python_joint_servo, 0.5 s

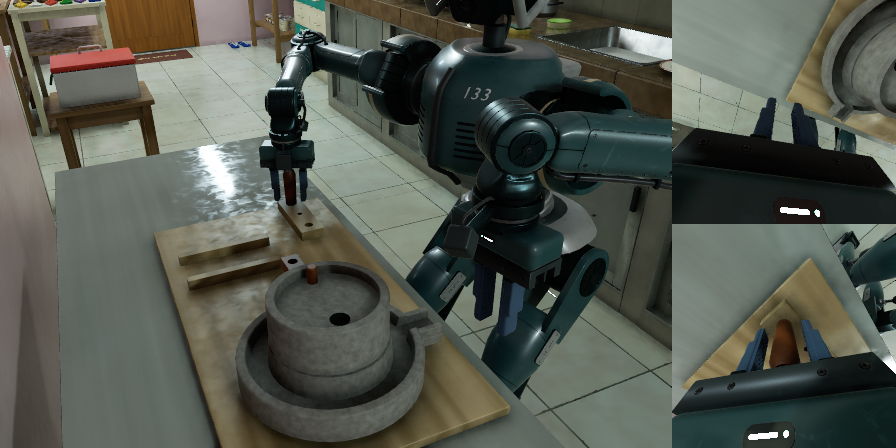R joints 119 86 -127 139 -94 83 2, 287 -313 58, 0 0 -100, -77 64 0, 48. L joints 138 69 -124 100 -73 100 28, 413 397 224, -1 1 -100, 2 -100 -1, 23. Torso joints 258. Base. Camera 840 755 637, -47 -74 -48, -84 54 -3
right.servo_j([2.080, 1.499, -2.209, 2.418, -1.643, 1.455, 0.030])
right.gripper.move(0.048)
left.servo_j([2.416, 1.204, -2.169, 1.739, -1.266, 1.737, 0.488])
left.gripper.move(0.023)
torso.move(0.258)
base.move(0.000, 0.000, 0.000)

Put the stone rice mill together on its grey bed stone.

right.servo_j([2.068, 1.498, -2.216, 2.417, -1.657, 1.442, 0.031])
right.gripper.move(0.007)
